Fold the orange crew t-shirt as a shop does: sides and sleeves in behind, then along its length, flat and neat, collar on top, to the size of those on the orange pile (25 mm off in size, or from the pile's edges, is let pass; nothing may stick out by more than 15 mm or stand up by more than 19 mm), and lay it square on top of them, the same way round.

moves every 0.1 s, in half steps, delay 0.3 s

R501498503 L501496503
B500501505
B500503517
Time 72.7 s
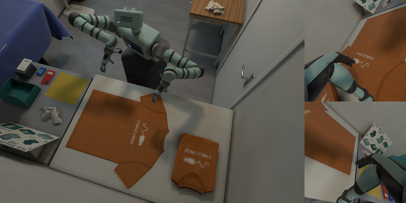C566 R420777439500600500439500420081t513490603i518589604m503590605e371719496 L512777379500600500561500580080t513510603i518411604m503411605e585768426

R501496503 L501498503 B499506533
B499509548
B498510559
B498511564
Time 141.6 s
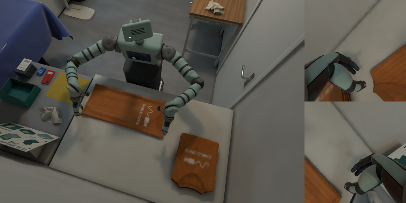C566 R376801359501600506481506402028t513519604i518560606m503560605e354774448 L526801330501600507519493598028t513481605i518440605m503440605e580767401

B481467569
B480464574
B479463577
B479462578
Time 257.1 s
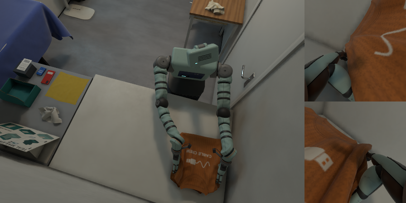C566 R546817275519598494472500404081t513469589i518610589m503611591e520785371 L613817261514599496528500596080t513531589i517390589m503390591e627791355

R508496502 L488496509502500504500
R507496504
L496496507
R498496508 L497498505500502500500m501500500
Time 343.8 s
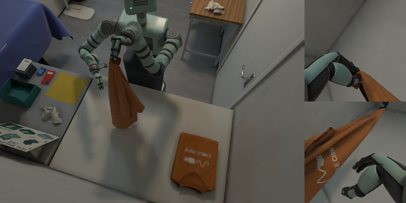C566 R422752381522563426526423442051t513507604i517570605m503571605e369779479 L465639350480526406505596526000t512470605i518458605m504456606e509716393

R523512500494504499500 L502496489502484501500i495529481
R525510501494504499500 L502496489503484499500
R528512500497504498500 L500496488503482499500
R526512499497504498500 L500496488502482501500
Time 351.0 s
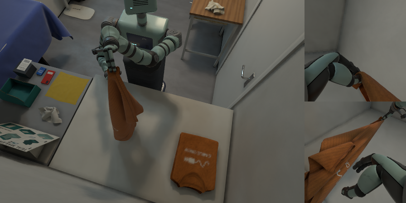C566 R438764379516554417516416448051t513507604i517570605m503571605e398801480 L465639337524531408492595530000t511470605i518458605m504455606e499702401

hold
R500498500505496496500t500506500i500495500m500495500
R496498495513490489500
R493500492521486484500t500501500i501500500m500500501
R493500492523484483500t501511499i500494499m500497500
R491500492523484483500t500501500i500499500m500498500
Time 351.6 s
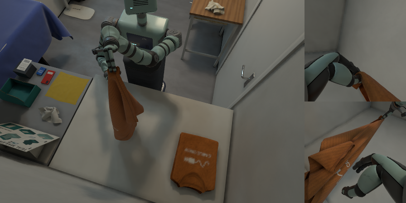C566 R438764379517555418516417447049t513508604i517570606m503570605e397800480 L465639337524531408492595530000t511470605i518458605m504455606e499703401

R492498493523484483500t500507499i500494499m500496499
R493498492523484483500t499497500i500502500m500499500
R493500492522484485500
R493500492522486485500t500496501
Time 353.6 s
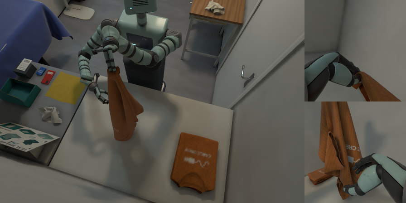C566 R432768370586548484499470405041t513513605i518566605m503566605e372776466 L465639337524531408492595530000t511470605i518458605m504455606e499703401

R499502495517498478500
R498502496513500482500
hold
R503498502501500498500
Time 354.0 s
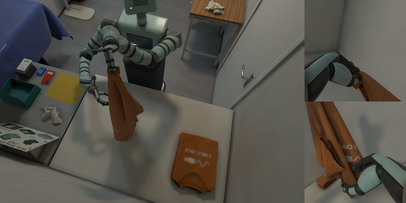C566 R431769368594532492496485401041t513513605i518566605m503566605e374777465 L465639337524531408492595530000t511470605i518458605m504455606e499703401

R503496502
hold
hold
hold
R503498502
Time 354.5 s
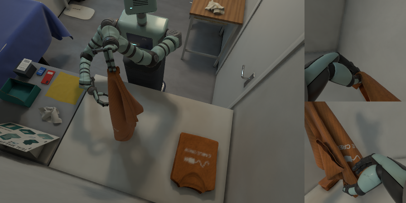C566 R430769368596526493495490401041t513513605i518566605m503566605e376778464 L465639337524531408492595530000t511470605i518458605m504455606e499703401

R505498503
hold
R503496502
hold
R503496499t500503500i500498500m500497500
R509496492503498499500t500505499m500499500
R516496484505496496500t501514498i500492499m500496499
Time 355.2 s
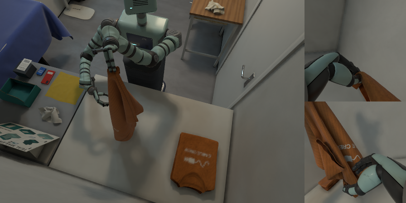C566 R431769368596526493495490401041t513513605i518566605m503566605e376778464 L465639337524531408492595530000t511470605i518458605m504455606e499703401

R518496480504496493500t500503500i500499500m500499500
R518496480504496493500t500497500
R515494481505496496500i500502501
R515496481505496496500
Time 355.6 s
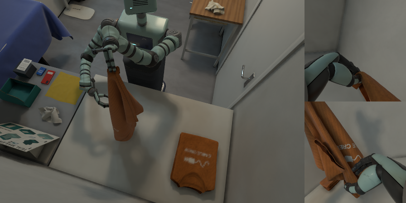C566 R432769365597524495497492400029t513521604i518561605m503563605e377778461 L465639337524531408492595530000t511470605i518458605m504455606e500703401

R516496479504496493500
R518496480504496493500
R518494480505496496500
R518496480505496496500
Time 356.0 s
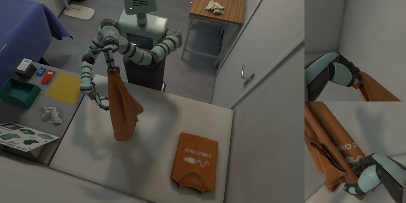C566 R436769360598519500501496400035t513516604i518563606m503563605e381777456 L465639337524531408492595530000t511470605i518458605m504455606e499703401

R516496479504496493500
R517496482503496495500
R521496491502498497500
R523496500
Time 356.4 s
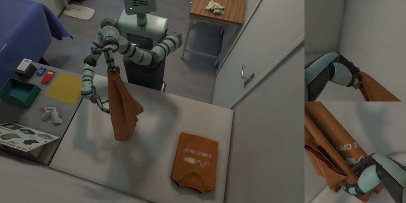C566 R439768356599514504504499400035t513515604i518563606m503563605e385776450 L465639337524531408492595530000t511470605i518458605m504455606e499703401

R524496502
R524496502
R525496501
R523496500
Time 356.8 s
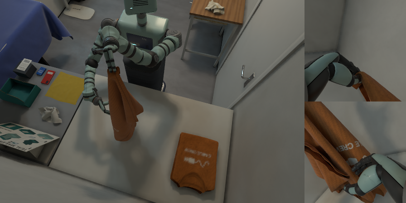C566 R443768353599512506506500400035t513515604i518563606m503563605e389775446 L465639337524531408492595530000t511470605i518458605m504455606e499703401

R523496500
R524496502
R525496505
R527498506
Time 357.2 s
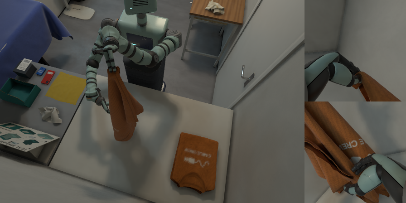C566 R447768353599512506506500400035t513515604i518563606m503563605e391776446 L465639337524531408492595530000t511470605i518458605m504455606e499703401

R527498506
R524496507
R524496507
R525496505
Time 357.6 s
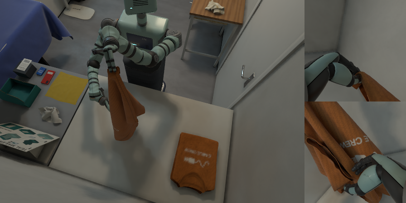C566 R453768353599512506506500400035t513515604i518563606m503563605e392777445 L465639337524531408492595530000t511470605i518458605m504455606e499703401

R516496504
R507496504
hold
hold
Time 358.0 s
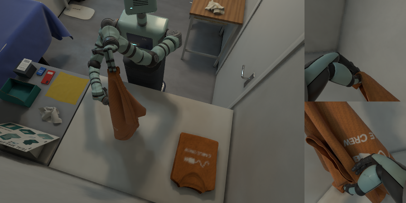C566 R458768354599512506506500400035t513515604i518563606m503563605e393777445 L465639337524531408492595530000t511470605i518458605m504455606e499703401

hold
hold
hold
hold
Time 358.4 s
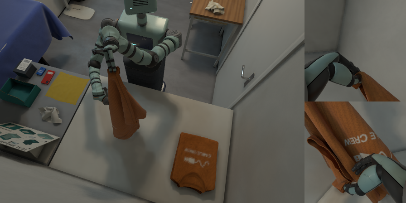C566 R458768354599512506506500400035t513515604i518563606m503563605e394777445 L465639337524531408492595530000t511470605i518458605m504455606e499703401

hold
hold
hold
hold
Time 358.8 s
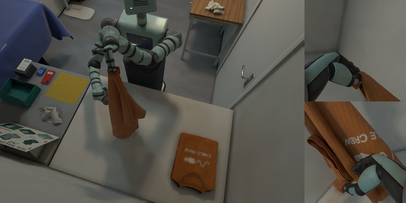C566 R458768354599512506506500400035t513515604i518563606m503563605e394777445 L465639337524531408492595530000t511470605i518458605m504455606e499703401

hold
hold
hold
hold
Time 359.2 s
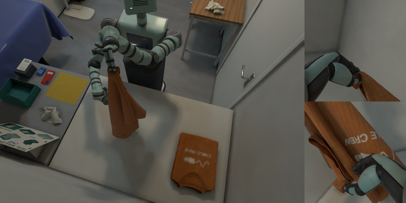C566 R458768354599512506506500400035t513515604i518563606m503563605e394777445 L465639337524531408492595530000t511470605i518458605m504455606e499703401

hold
hold
hold
hold
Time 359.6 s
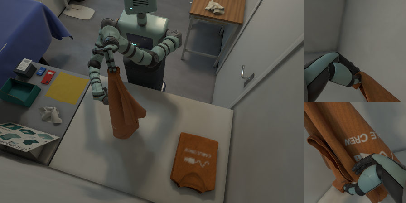C566 R458768354599512506506500400035t513515604i518563606m503563605e394777445 L465639337524531408492595530000t511470605i518458605m504455606e499703401

hold
hold
hold
hold
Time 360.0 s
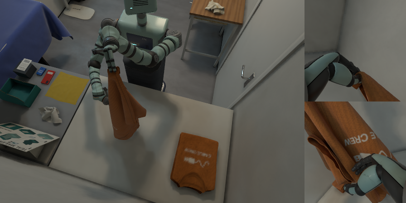C566 R458768354599512506506500400035t513515604i518563606m503563605e394777445 L465639337524531408492595530000t511470605i518458605m504455606e499703401

Li495529481
hold
hold
hold
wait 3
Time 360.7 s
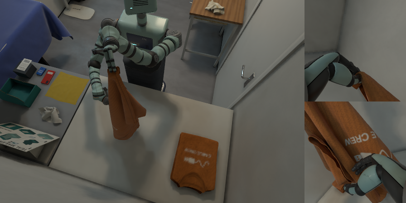C566 R458768354599512506506500400035t513515604i518563606m503563605e394777445 L465639337524531408492595530000t511470605i518458605m504455606e499703401

hold
hold
hold
hold
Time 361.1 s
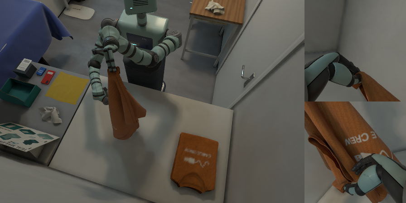C566 R458768354599512506506500400035t513515604i518563606m503563605e394777445 L465639337524531408492595530000t511470605i518458605m504455606e499703401

hold
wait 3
R494496503500502500500
R486496504500506500500
R484496504499506502500
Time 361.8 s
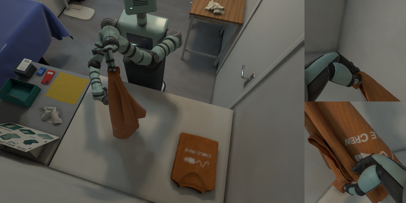C566 R458768354599512506506500400035t513515604i518563606m503563605e394777445 L465639337524531408492595530000t511470605i518458605m504455606e499703401

R484496504499506502500
R485496503500506500500
R486494504500506500500
R484494504500506500500
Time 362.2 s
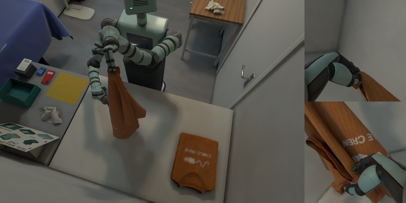C566 R456768354599512503503500400035t513515604i518563606m503563605e392777446 L465639337524531408492595530000t511470605i518458605m504455606e499703401

R484496504500508500500
R485496505500508500500
R486494508500510500500
R488494509500512500500
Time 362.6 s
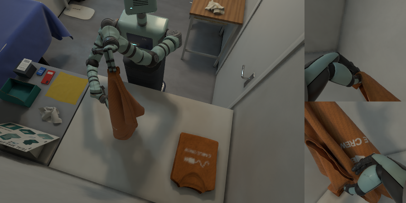C566 R451768355599512498498500400035t513515604i518563606m503563605e389778448 L465639337524531408492595530000t511470605i518458605m504455606e499703401

R486496508500512500500
R486494508500510500500
R489494507500510500500
hold
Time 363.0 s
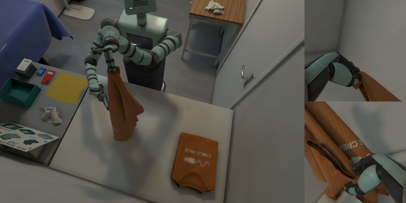C566 R448767355599512490490500401035t513515604i518563606m503563605e385778452 L465639337524531408492595530000t511470605i518458605m504455606e499703401

R501496503
R502496504
hold
hold
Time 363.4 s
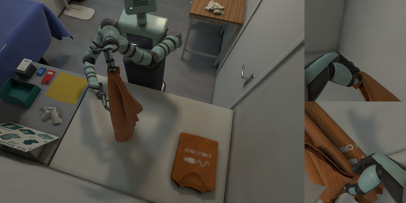C566 R445767356598512483483500401035t513515604i518563606m503563605e382777455 L465639337524531408492595530000t511470605i518458605m504455606e499703401

hold
hold
hold
hold
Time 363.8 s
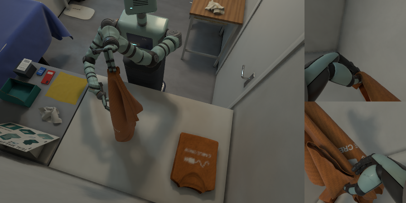C566 R445767356598512483483500401035t513515604i518563606m503563605e382777455 L465639337524531408492595530000t511470605i518458605m504455606e499703401

hold
hold
hold
hold
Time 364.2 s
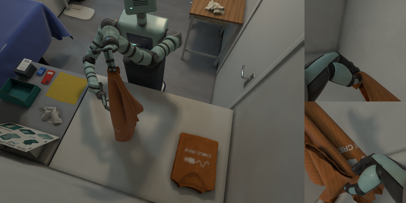C566 R445767356598512483483500401035t513515604i518563606m503563605e382777455 L465639337524531408492595530000t511470605i518458605m504455606e499703401

hold
hold
hold
hold
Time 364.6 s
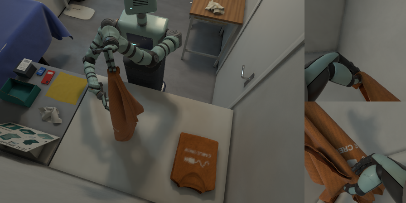C566 R445767356598512483483500401035t513515604i518563606m503563605e382777455 L465639337524531408492595530000t511470605i518458605m504455606e499703401

hold
hold
hold
hold
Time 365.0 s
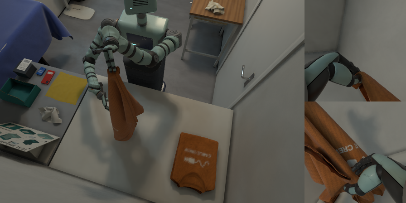C566 R445767356598512483483500401035t513515604i518563606m503563605e382777455 L465639337524531408492595530000t511470605i518458605m504455606e499703401

hold
hold
R505490503
R510482503
R510480503
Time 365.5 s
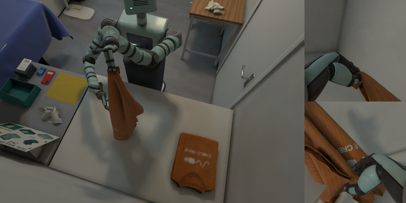C566 R445767356598512483483500401035t513515604i518563606m503563605e382777455 L465639337524531408492595530000t511470605i518458605m504455606e499703401

R510482503
R510480503e495486493
R511480502e496486491
R515488502e502492492
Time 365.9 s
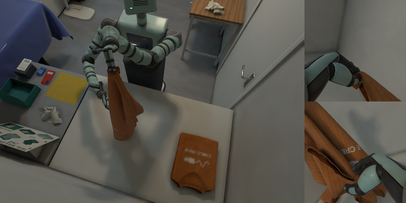C566 R446764357598512483483500401035t513515604i518563606m503563605e381776454 L465639337524531408492595530000t511470605i518458605m504455606e499703401

R518494501
R520494502
R520496502
R520496502
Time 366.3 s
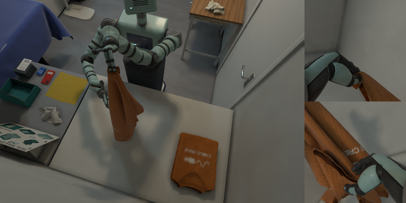C566 R448762356598512483483500401035t513515604i518563606m503563605e380774453 L465639337524531408492595530000t511470605i518458605m504455606e499703401

R520498502
R521498503
R522498506
R523500508
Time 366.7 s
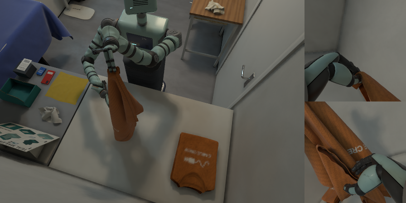C566 R452761356598512483483500401035t513515604i518563606m503563605e382773451 L465639337524531408492595530000t511470605i518458605m504455606e499703401

R523500508
R523500508
R521502507
R515504506
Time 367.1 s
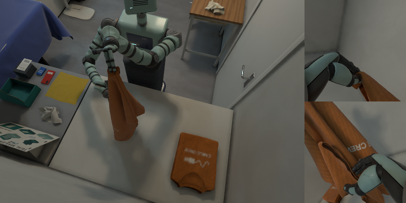C566 R456762357598512483483500401035t513515604i518563606m503563605e383774450 L465639337524531408492595530000t511470605i518458605m504455606e499702401

R508508507
R503510506
R501508505
hold
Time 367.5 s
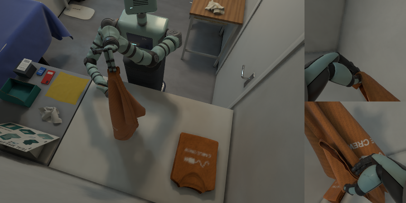C566 R460763358598512483483500401035t513515604i518563606m503563605e385776450 L465639337524531408492595530000t511470605i518458605m504455606e499702401

R502498504
hold
hold
hold
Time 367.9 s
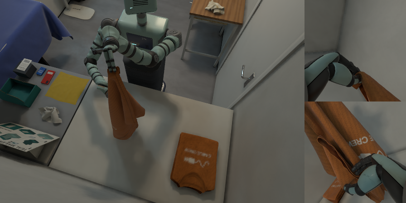C566 R460765358598512483483500401035t513515604i518563606m503563605e385777451 L465639337524531408492595530000t511470605i518458605m504455606e500703401

hold
hold
hold
hold
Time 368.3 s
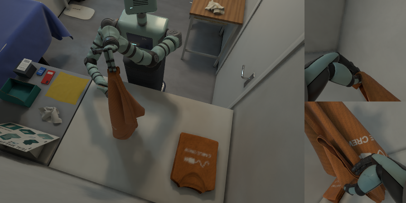C566 R460765359598512483483500401035t513515604i518563606m503563605e385777451 L465639337524531408492595530000t511470605i518458605m504455606e500702401

hold
hold
hold
hold
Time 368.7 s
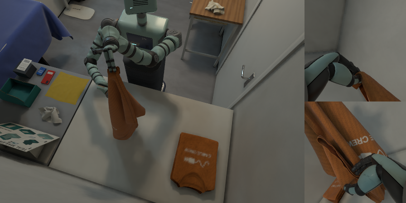C566 R460765359598512483483500401035t513515604i518563606m503563605e385777451 L465639337524531408492595530000t511470605i518458605m504455606e500703401

hold
hold
hold
hold
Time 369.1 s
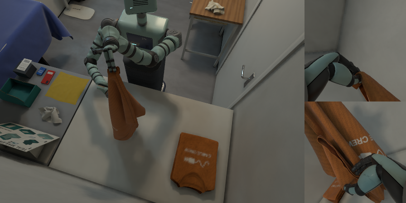C566 R460765359598512483483500401035t513515604i518563606m503563605e385777451 L465639337524531408492595530000t511470605i518458605m504455606e500702401

hold
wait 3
R509498501 Li495529481
R516498500
R519498499
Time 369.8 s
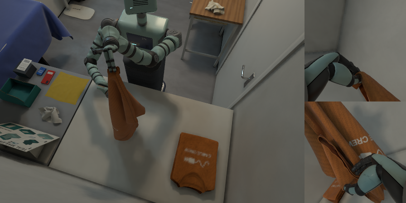C566 R460765359598512483483500401035t513515604i518563606m503563605e385777451 L465639337524531408492595530000t511470605i518458605m504455606e500703401

R517498498
R517498498
R517498498497502501500
hold
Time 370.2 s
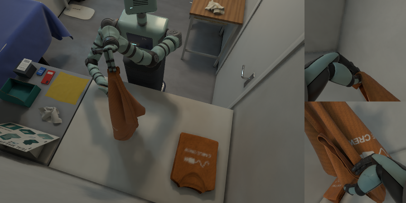C566 R462766358598512483483500401035t513515604i518563606m503563605e387778450 L465639337524531408492595530000t511470605i518458605m504455606e499702401

R505496503500500500500
hold
hold
hold
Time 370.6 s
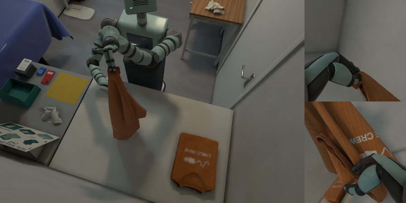C566 R465766357598512482482499402035t513515604i518563606m503563605e390779449 L465639337524531408492595530000t511470605i518458605m504455606e499703401

hold
hold
hold
hold
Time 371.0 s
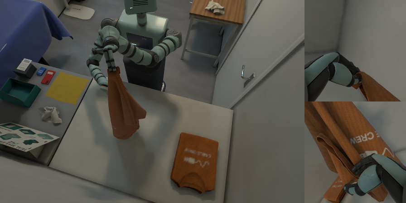C566 R465766357598512483483500402035t513515604i518563606m503563605e390779449 L465639337524531408492595530000t511470605i518458605m504455606e499702401

hold
hold
hold
hold
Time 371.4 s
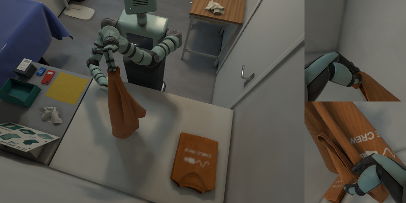C566 R465766357598512483483500402035t513515604i518563606m503563605e390779449 L465639337524531408492595530000t511470605i518458605m504455606e500703401

hold
hold
hold
hold
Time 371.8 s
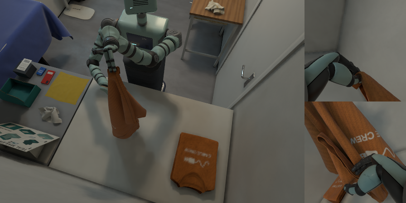C566 R465766357598512483483500402035t513515604i518563606m503563605e390779449 L465639337524531408492595530000t511470605i518458605m504455606e500703401

hold
hold
hold
hold
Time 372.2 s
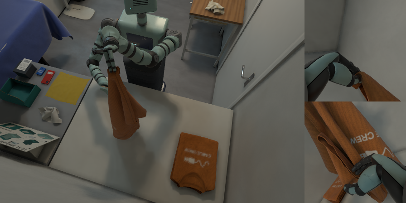C566 R465766357598512483483500402035t513515604i518563606m503563605e390779449 L465639337524531408492595530000t511470605i518458605m504455606e500703401

hold
hold
hold
hold
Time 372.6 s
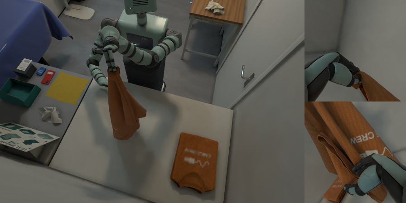C566 R465766357598512483483500402035t513515604i518563606m503563605e390779449 L465639337524531408492595530000t511470605i518458605m504455606e500703401

hold
hold
R502494504499506502500
R503492502501514503500
R503492502501516503500
